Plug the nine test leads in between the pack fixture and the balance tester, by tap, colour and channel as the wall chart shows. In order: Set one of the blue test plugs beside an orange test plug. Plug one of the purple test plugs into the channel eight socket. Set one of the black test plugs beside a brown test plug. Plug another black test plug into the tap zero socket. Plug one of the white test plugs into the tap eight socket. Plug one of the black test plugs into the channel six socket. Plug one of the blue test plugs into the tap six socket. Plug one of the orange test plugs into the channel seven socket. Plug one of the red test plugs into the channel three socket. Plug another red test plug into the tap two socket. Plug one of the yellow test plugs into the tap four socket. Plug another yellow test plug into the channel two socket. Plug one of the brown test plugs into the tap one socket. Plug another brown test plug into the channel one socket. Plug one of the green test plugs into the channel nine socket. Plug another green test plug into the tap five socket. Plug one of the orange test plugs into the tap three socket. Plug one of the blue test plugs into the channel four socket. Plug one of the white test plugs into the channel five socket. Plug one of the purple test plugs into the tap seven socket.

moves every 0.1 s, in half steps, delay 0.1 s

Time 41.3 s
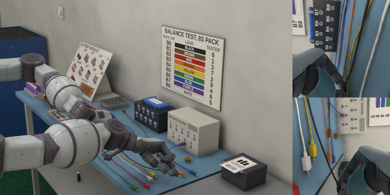C519 R523672563566561457559491580000t514545653i526569656m509556578e393618484 L445683690470561573411510455000t518452653i524427656m508445584e364620721

L500496500
L501484502m500500496
L505474502t505484495i503519494
L508468503t504490497i502513496m501499497
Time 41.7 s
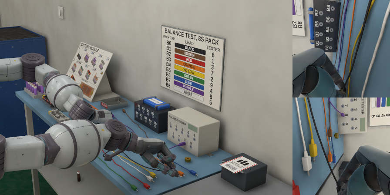C519 R523671563566561457559491580000t514545653i526569656m509556578e393618484 L445680690470561573411509455000t518453653i524427656m508445580e364619722

L510470502
L507480501
Lt504488497m500500499
hold
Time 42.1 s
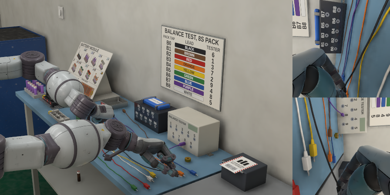C519 R523672563566561457559491580000t514545653i526569656m509556578e393618484 L446676691469561573411509455000t518454654i525428656m509444579e364617722

hold
R498486501 L500484500
R498468505500498500500 L502466499500502500500e497474504
R494440519500492500500 L505438497500510500500e492452511
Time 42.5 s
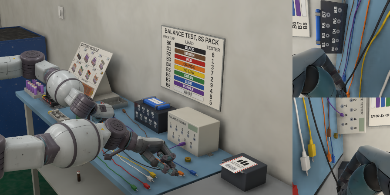C519 R523669563567561458559491580000t514545653i526569656m509556578e393618484 L447673691470561573411509456000t519454654i525428656m509444578e364614722

R490422534500486500500 L507420496500518500500e487442518
R484428548500478500500 L509424500500528500500
R484446557500470500500t504515496i501486495 L509444504500536500500t503486496i502513496
R485466563500466500500t505517495i502484494 L513464507500538500500
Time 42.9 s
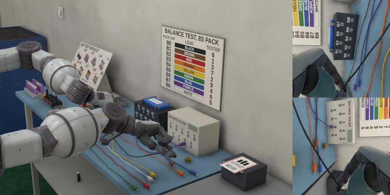C519 R520654573573561468546491588000t514545653i525569656m509556578e392617484 L449658690484561578404509474000t519454654i525428656m509444578e360603728

R485478568500464500500t505519494i502482493 L515474508499540498500t503484495i502515495
R486490570501464502500t505521493i503480492 L513486509497540499500t504482494i502518494e461476551
R487496572501464502500t505523492i503478491 L514492511498540501500t504480493i503520493
R487504573502464499500t506524492i504477491 L515498513500540500500t504478492i503522492
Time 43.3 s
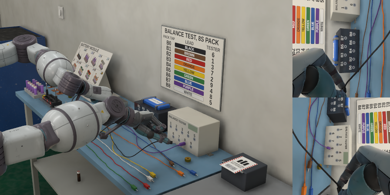C519 R516651591579561490518492598000t511546652i524568655m509556578e394615485 L454654692510561579401508506000t518453653i525428656m509444578e352598738

R489512572502464499500t507523492 L516504514499540498500t505477491i504524490
R492518573501466502500 L517510516497540499500
R492520573501466502500i501480492 L520514517497540499500i504524491e453508553
R495524574500466500500 L521518519497540499500t506477492e454506547
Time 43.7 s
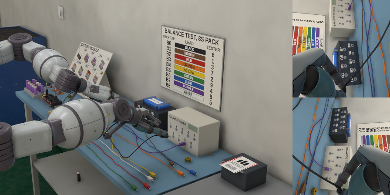C519 R514654605579561508496491600000t507552649i530563655m509556578e400611490 L458655695529561574405509531000t517453653i525429656m509444578e343599748

R496528573500466500500t516514497i498484493 L521522519500542500500
R498532572500466500500t510506499i498493496e541498542 L523526520498542501500e471512528
R499534574500466500500e543510546 L525530523497540499500e456524542
R501540573498466501500 L528534524497542499500e459526538
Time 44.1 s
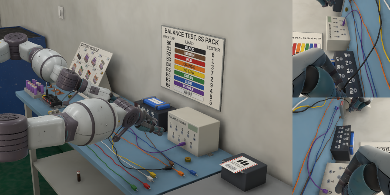C519 R513660622575561527472492596000t512560648i527553650m509556578e408610499 L464660698549561563418508556000t517453653i524429656m509444578e335601756

R506540575500466500500i501494497 L529538528497542499500
R510546573500466500500 L533544530497540499500
R515550571500470500500 L537550533497538499500
R521550564500478500500t510501501i501500500m500501498 L541552533497530499500
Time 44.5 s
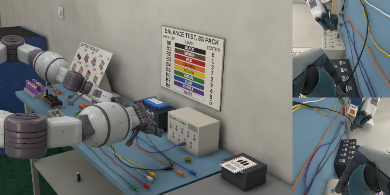C519 R515670638566561544450492586000t512561648i527553650m509556578e418615513 L471668703565561546437508577000t517453653i524429656m509444578e330605761

R524546553500486500500t508494503i500507503m500501497 L542552530498522501500
R522534536t508489504i500511505m500500499 L533540521t506479493i503520492
R516522519t507489504m500499503 L521524514t507478492i504522491
R507510505i500509504m500498506 L508512507t506479493i503520493
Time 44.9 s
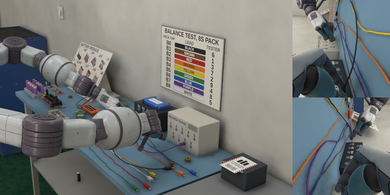C519 R519678647563561548445491583000t513558648i528555652m509556578e424620523 L479677708568562539445508583000t517454653i524429655m509444578e332607759

R501502502t506491503m500499506 Lt505486496i502514496
Rt505491503i500509503m500499505 Lt505488497i502511497
Rt505493503i501508503 Li502512496
Rm500500502 L500502500
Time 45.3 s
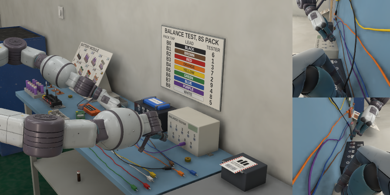C519 R519678647563561548445491583000t513558648i528555652m509554584e424620523 L479677708568562539445509583000t518454654i524428656m509444578e333608759

Rt504493503i501508503 L503502501t504487496
L507504505
Ri501507503 L512506510
Rt503494502 L512504510
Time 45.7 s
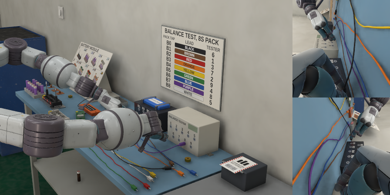C519 R519678647563561548445491583000t515552650i530563655m509555585e424620523 L480678709568562539445509583000t519454653i524428656m509444578e333608759

Ri501503501 L512502505
Rt502504498i502495498m500500501 L511500504
Rt503513495i503488495m500500499 L510502502
Rt503515494i503486495m500500496
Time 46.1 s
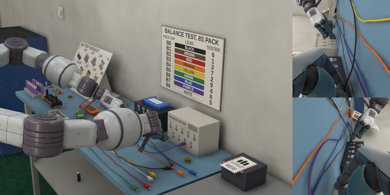C519 R519678647563561548445491583000t516553649i532556653m509555585e424620523 L482678710568562539445509583000t519454653i524428656m509444578e335607757

Rt502507498i500499499 Lt502485496i502514496
Rt501495502i498510504m500500496 Lt502483495i502517495
Rt500491503i497512504m500501497 Lt502481494i503519494
Ri498508503m500501500 Lt503477492i504524491
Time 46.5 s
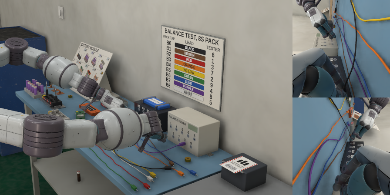C519 R519678647563561548445491583000t515556648i531559654m509555580e424620523 L482678710568562539445509583000t519453654i524427656m509444578e335608757

Rm500500503 L505502506t504475490i505526489
Rt501499501i500499500m500499505 L509502509
Rt502509498i500489496 L509502509i504525490
Rt504517495i500483493m499500500 L507504505
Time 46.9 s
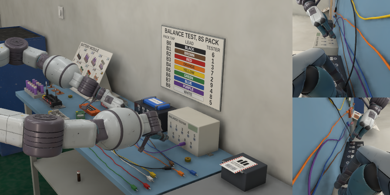C519 R519678647563561548445491583000t516553650i531561655m509555584e424620523 L483678711568561539445509583000t519452653i530428656m509444578e335607757

Rt504515495i500485494m500500497 L507506501
Rt503503499i497498499m500500496 L508506503
Rt501492503i495509503m501500496 L512506505
Rt501491503i495510503m500501498 L513508507
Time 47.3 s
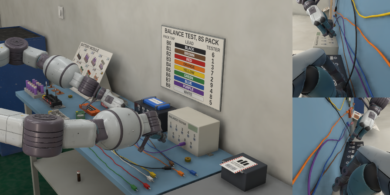C519 R519677647563561548445491583000t515557649i530556653m509555580e424620523 L483678711568562539445509583000t519451652i531428656m509444578e335607757

Ri498507502m500500501 L516508510t505478491i498526489
Rt503494502i500506502m500500504 L517510512
Rm500499504 L518508513
Ri501507502m500500503 L517506516
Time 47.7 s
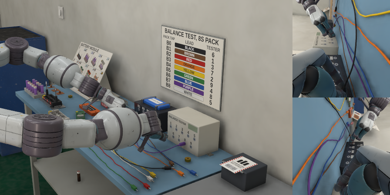C519 R519678647563561548445491583000t514556649i529557653m509555583e424620523 L485678711568562539445509583000t518453653i525428656m509444578e336607756

Rm500500502 L515508513
Rt502495501 L510508511
L508506507
Rt502495502i501508503 L504506504
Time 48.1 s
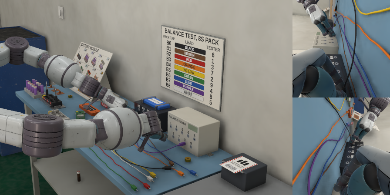C519 R519678647563561548445491583000t514555648i530556653m509555585e424620523 L485678711568562539445509583000t518453653i525428656m509444578e337606756

Rt502495502 L502504504
Ri502508503 L499502503
Rt501500500i501501500m500500501 L498502501
Rt503509497i501490496 L497502499
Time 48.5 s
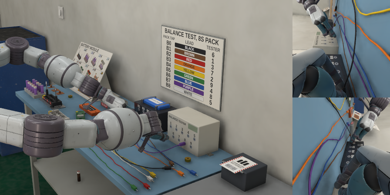C519 R519678647563561548445491583000t515551650i531563655m509555585e424620523 L484678711568562539445509583000t518453653i525428656m509444578e336607756

Rt504517494i500483493m500500498
Rt504516494m500500496
Rt503506498i497496498
Rt502495503i497506503m500500496
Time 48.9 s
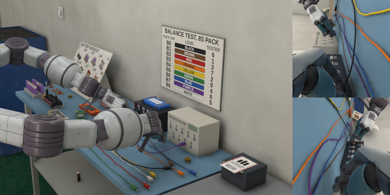C519 R519678647563561548445491583000t517562646i533552651m509555582e424620523 L484678711568562539445509583000t517453652i525428656m509444578e336607756

Rt501492503i497508503m500500498 Lt504485496i502516495
Rt501488504i498510504m500500503 Lt501497499i501503499
Rt502481504i498518504m500500507 Lt500501500i500499500
Rt502479504i498523505m500502509
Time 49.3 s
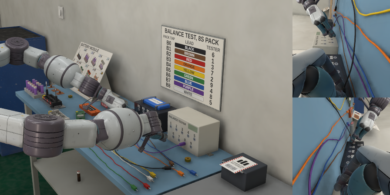C519 R519678647563561548445491583000t516552649i530564655m509555584e424620523 L484678711568562539445509583000t517454653i525426656m509444578e336607756

Ri498515502m500501508 Lt501501500
Rt501494501i498506500m500499506 Lt501501500i500500499
Rt502499501i498500499 Lt501504499i500497499
Lt502508500i499493499m500501506
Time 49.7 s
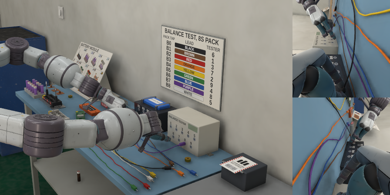C519 R519678647563561548445491583008t518538652i527578656m509554593e424620523 L484678711568562539445509583003t518457652i524424655m509444578e336607757

Lt503511500i498490499m500501507
Rt501501500i498500499 Lt503511501i498491500m499500507
Rt501501500 Lt502511501i499491500m499499505
Rt502501500 Lt501511500i499491500m500499505
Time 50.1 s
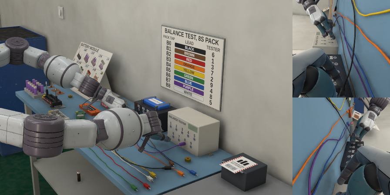C519 R519678647563561548445491583006t519539652i525577655m509554593e424620523 L484678711568562539445509583022t521471653i522412655m508445587e336607757

Rt501500501i499500500 Lt501511500i499490500m500500503
Rt501500501 Lt500511500i499490500m500500503
Rt501500501i499499500 Lt500508500i499492500m500501504
Lt500505500m500501503
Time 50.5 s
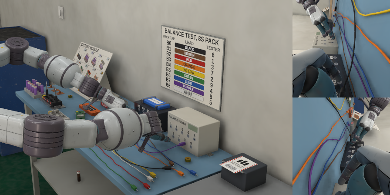C519 R519678647563561548445491583006t520539653i524577656m509554593e424620523 L484678711568562539445509583039t521482653i521401655m509445591e336607757

hold
hold
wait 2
R499498498 L496496497
R498494492500502500500 L488486495
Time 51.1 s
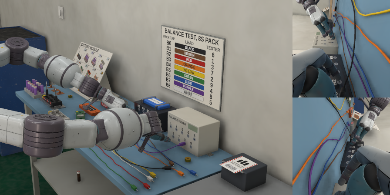C519 R519678647563561548445491583006t521539653i524577655m509554593e424620523 L484678711568562539445509583041t521484653i521400655m509446593e336607757

R499488480500506500500 L472472489e482482513
R496480466500510500500 L449456483500496500500e465472524
R495476453500514500500 L431452483496490502500e455478531
R493476450502514499500 L428456485493480504500e457490530
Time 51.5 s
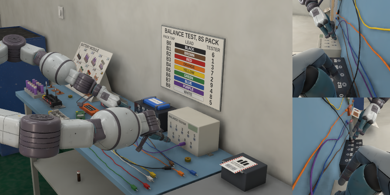C519 R519673639567561542453492588006t521539653i524576655m509554593e421617517 L472669708566562542441510580041t521484653i521400655m509446593e329603761

R494484452500516500500 L429470488492472506500e467498523
R498488452500516500500 L433480491490468507500e475500517
R498486452500516500500 L437484494490466507500
R494490452501516502500 L437488495490466507500
